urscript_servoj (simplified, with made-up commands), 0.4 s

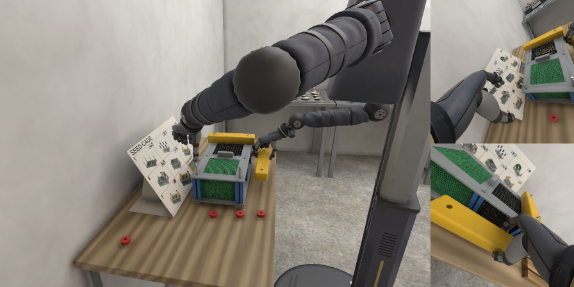R joints -23 14 -11 107 8 -35 1, 388 -184 90, 17 4 -99, 96 24 17, 49, tips 15 14 124, 24 78 125, 7 78 125, -10 40 59, -20 38 54. L joints 63 73 -91 109 83 -17 -12, 502 250 290, 17 -17 -97, -70 67 -24, 74, tips 15 -2 124, 24 -91 125, 6 -91 125, -10 -41 66, -22 -39 59. Torso joints 909. Base. Camera 62 910 647, 43 -81 -40, -89 -46 -3
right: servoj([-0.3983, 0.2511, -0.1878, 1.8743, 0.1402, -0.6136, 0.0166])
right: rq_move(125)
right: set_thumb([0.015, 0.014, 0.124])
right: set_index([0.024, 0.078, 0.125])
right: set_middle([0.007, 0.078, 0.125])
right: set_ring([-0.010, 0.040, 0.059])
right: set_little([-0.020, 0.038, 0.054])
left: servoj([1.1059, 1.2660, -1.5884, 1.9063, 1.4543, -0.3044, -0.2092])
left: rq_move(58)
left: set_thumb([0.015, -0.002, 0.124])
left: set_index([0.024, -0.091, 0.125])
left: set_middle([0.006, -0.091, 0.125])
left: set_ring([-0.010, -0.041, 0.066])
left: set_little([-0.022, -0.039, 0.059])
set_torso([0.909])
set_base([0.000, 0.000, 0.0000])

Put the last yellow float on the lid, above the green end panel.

right: servoj([-0.4102, 0.2838, -0.1523, 2.1812, 0.1559, -0.9031, 0.0556])
right: rq_move(165)
right: set_thumb([0.017, 0.044, 0.117])
right: set_index([0.022, 0.063, 0.122])
right: set_middle([0.006, 0.064, 0.121])
left: servoj([1.1059, 1.2662, -1.5884, 1.9067, 1.4531, -0.3043, -0.2083])
left: rq_move(57)
left: set_little([-0.021, -0.039, 0.059])
set_base([0.000, 0.000, -0.0005])
